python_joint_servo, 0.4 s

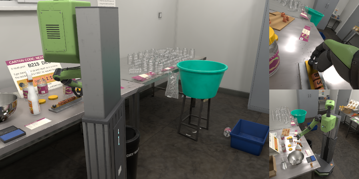R joints -7 34 88 -108 144, 276 -499 46, 6 -23 -97, -81 -58 8, 8, tips 5 38 122, 24 63 125, 6 58 123, -10 43 56. Torso joints 790. Base. Camera -455 881 614, 21 -92 -33, -97 -22 -1
arm.servo_j([-0.122, 0.598, 1.534, -1.892, 2.514])
arm.gripper.move(0.008)
arm.move_thumb(0.005, 0.038, 0.122)
arm.move_index(0.024, 0.063, 0.125)
arm.move_middle(0.006, 0.058, 0.123)
arm.move_ring(-0.010, 0.043, 0.056)
torso.move(0.790)
base.move(0.000, 0.000, 0.000)

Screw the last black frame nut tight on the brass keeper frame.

arm.servo_j([-0.113, 0.603, 1.520, -1.884, 2.513])
arm.gripper.move(0.010)
arm.move_thumb(0.005, 0.036, 0.122)
arm.move_index(0.024, 0.065, 0.126)
arm.move_middle(0.005, 0.059, 0.123)
arm.move_ring(-0.010, 0.044, 0.056)
